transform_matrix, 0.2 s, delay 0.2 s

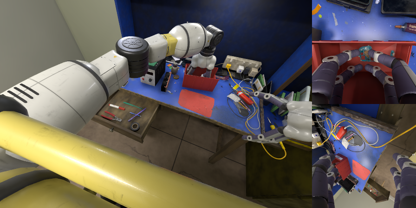R 636 -351 870, 50 39 -78, -82 -7 -56, 202, tips 30 -117 235, 29 117 235, -29 117 235, -29 -117 235. L 932 -32 793, 10 1 -99, 8 -100 0, 27, tips 30 26 234, 29 -27 234, -29 -16 231, -29 16 231. Camera 143 25 1402, 59 21 -78, 33 -94 0
right matrix: 0.269 -0.823 0.500 0.636 -0.920 -0.066 0.385 -0.351 -0.284 -0.564 -0.775 0.870; gripper: 0.202; thumb: 0.030 -0.117 0.235; index: 0.029 0.117 0.235; middle: -0.029 0.117 0.235; ring: -0.029 -0.117 0.235
left matrix: 0.992 0.079 0.103 0.932 0.079 -0.997 0.007 -0.032 0.103 0.001 -0.995 0.793; gripper: 0.027; thumb: 0.030 0.026 0.234; index: 0.029 -0.027 0.234; middle: -0.029 -0.016 0.231; ring: -0.029 0.016 0.231

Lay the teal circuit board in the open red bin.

right index: 0.029 0.116 0.235; middle: -0.029 0.116 0.235; ring: -0.029 -0.116 0.235
left matrix: 0.992 0.080 0.102 0.933 0.080 -0.997 0.006 -0.032 0.102 0.002 -0.995 0.792; gripper: 0.013; thumb: 0.029 0.018 0.231; index: 0.029 -0.016 0.230; ring: -0.029 0.016 0.230
